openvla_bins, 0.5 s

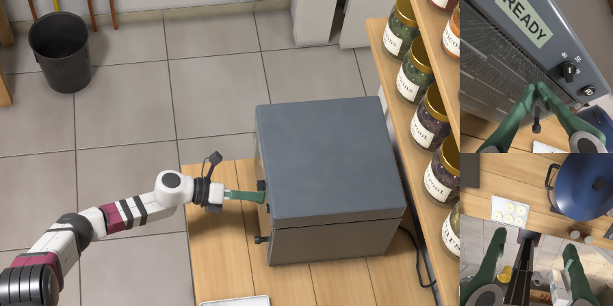R 122 387 1362, -2 50 86, 13 86 -50, 100. L 67 103 1781, 98 11 17, 17 0 -99, 0. Camera 1788, 2 -50 -86

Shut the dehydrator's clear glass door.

130 129 128 128 128 129 255 103 121 108 127 142 128 76
